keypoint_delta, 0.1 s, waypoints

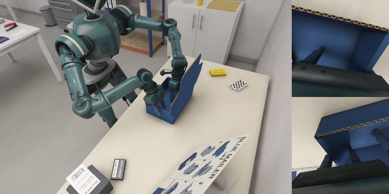R 36 710 609, 36 91 -21, 54 -2 84, 44. L 130 749 759, -1 100 -2, 56 2 83, 100. Base. Camera 762, -4 71 70, 100 6 0

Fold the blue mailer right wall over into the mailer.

R502519500502498504491501490 L497512497506497509500504502 B500500500
